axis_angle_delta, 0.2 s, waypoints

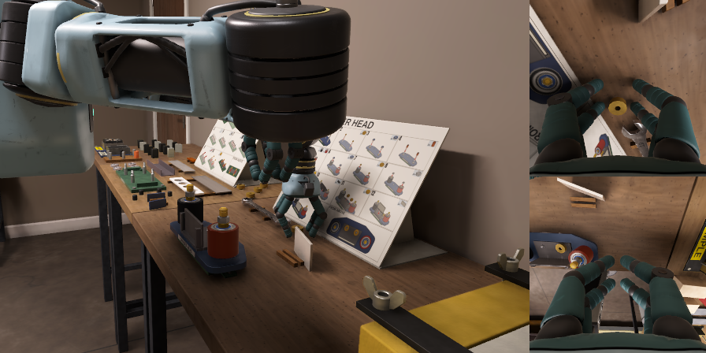R 364 -199 205, 0 0 -100, 5 -100 0, 6, tips 19 -11 131, 19 11 131, -19 11 131, -19 -11 131. L 557 8 18, 0 0 -100, -93 37 0, 37, tips 19 27 131, 19 -27 131, -19 -27 131, -19 27 131. Base. Camera 62 -745 334, 46 86 -21, 88 -47 3

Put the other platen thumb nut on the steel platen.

right rotation: 0.71 0.05 -0.71 0.2; gripper: 0.7; thumb: 0.0 0.0 0.0; index: 0.0 0.1 0.0; middle: 0.0 0.0 0.1; ring: 0.0 0.0 0.0
left position: 0.0 0.0 0.0; rotation: 0.63 0.20 -0.76 0.7; gripper: 2.7; thumb: 0.0 -0.5 0.0; index: 0.0 1.0 -0.2; middle: 0.0 1.0 -0.2; ring: 0.0 -1.0 -0.2
base: 0.0 0.0 0.0
